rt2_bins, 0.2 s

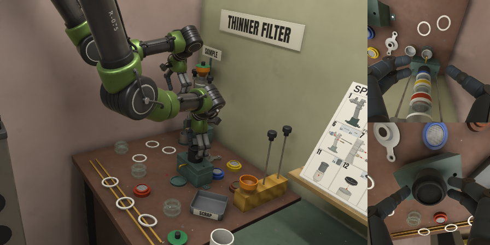R 526 -28 108, 0 0 -100, -18 -98 0, 61, tips 0 -40 139, 12 39 140, -12 39 140. L 588 209 245, 0 0 -100, -8 100 0, 55, tips 0 37 135, 12 -36 136, -12 -36 136. Base. Camera -112 -847 695, 52 74 -42, 83 -56 5

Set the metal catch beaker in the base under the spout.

0 128 128 142 128 128 128 130 128 128 128 128 128 128 128 128 128 128 128 128 128 128 128 142 128 128 128 128 128 128 128 128 128 128 128 128
